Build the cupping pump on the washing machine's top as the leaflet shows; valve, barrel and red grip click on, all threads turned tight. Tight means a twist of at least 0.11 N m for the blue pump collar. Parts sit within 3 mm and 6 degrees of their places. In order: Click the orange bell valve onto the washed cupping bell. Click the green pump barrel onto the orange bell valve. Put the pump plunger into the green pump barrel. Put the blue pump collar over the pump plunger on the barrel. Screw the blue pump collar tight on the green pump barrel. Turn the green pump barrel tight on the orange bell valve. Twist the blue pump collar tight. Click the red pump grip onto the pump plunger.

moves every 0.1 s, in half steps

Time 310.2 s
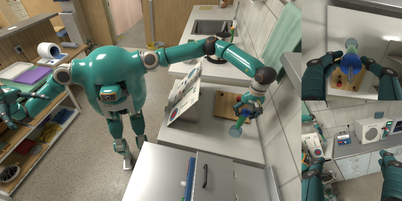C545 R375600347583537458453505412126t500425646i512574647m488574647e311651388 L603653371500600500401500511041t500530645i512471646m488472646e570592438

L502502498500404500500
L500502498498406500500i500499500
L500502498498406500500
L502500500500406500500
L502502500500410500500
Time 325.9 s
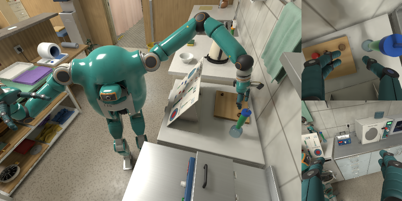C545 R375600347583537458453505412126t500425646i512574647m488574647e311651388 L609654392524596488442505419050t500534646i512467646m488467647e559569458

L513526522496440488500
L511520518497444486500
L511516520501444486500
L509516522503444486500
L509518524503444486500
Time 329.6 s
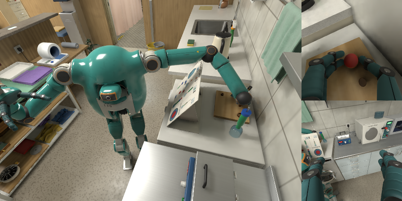C545 R375600347583537458453505412126t500425646i512574647m488574647e311651388 L633683430540565565570524433031t500525645i512476646m488476647e573607444

Lt500495500i500505500m500505500
Lt500501500i500505500m500500499
Li500505500m500500499
Li500505500
Li500505500
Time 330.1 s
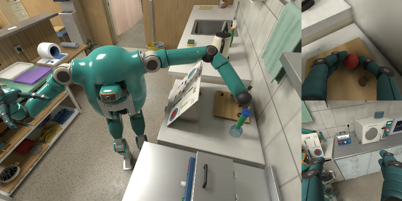C545 R375600347583537458453505412126t500425646i512574647m488574647e311651388 L633683430540565565570524433028t500525646i512483646m488476646e573607444

Lt500499500i500505500
Li500505500
Lt500497499i500501499m500501500
Lt500494498i500503498m500503499
Lt500495499i500502499m500502500
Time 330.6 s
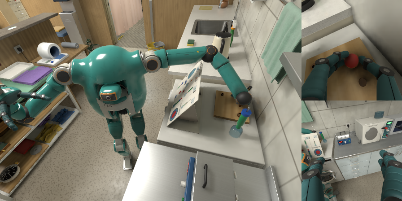C545 R375600347583537458453505412126t500425646i512574647m488574647e311651388 L633683430540565565570524433025t500524645i512486646m488477646e573607444

Li500503499m500503500
Lt500495499i500504499m500504499
Lm500505499
hold
Lt500494498i500505498
L500498500
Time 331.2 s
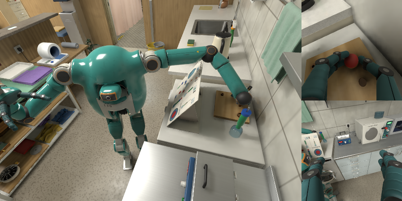C545 R375600347583537458453505412126t500425646i512574647m488574647e311651388 L633683430540565565570524433024t500523645i512486646m488477646e573607444

L500488500
L498476498
L482468493500506500500
L465458485500512500500
L451442474500520500500
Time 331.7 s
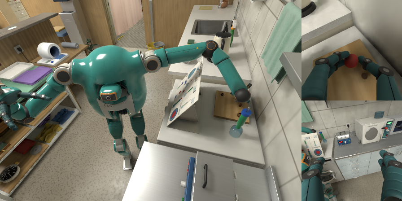C545 R375600347583537458453505412126t500425646i512574647m488574647e311651388 L629676428543565563567524429023t500523645i512486646m488477646e571599446

L441430462500528500500
L438424452500536500500i500504499m500506499
L442420442500540502500t500493498i500505498m500506498
L450420434500544502500t500492498i500506498m500507498
L457422428500550502500e468440513
